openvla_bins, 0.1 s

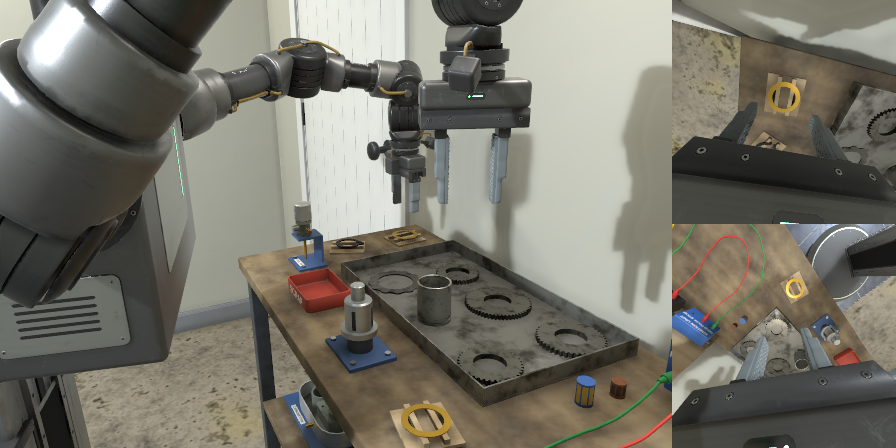R 149 -37 601, 4 95 32, -99 1 11, 46. L 166 -51 1286, 5 95 32, 38 28 -88, 72. Base. Camera 465, -5 -95 -32

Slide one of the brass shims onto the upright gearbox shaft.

135 134 129 130 161 141 107 128 128 128 128 128 128 167 128 128 128
